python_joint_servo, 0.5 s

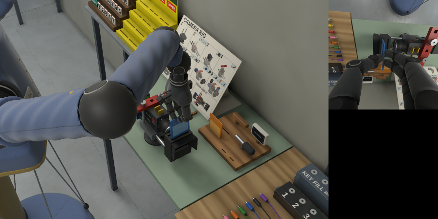R joints 135 39 -124 121 -63 25 59, 659 -178 275, 5 10 -99, -36 93 8, 0, tips 0 -10 176, 15 11 178, -15 11 177. Torso joints 627. Base. Camera 407 -1204 1342, 14 70 -70, 98 -20 -1
arm.servo_j([2.352, 0.688, -2.166, 2.117, -1.099, 0.437, 1.022])
arm.gripper.move(0.000)
arm.move_thumb(0.000, -0.010, 0.176)
arm.move_index(0.015, 0.011, 0.178)
arm.move_middle(-0.015, 0.011, 0.177)
torso.move(0.627)
base.move(0.000, 0.000, 0.000)

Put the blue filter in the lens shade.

arm.servo_j([2.344, 0.692, -2.167, 2.124, -1.096, 0.426, 1.025])
arm.move_thumb(0.000, 0.006, 0.169)
arm.move_index(0.015, -0.002, 0.172)
arm.move_middle(-0.015, -0.001, 0.173)
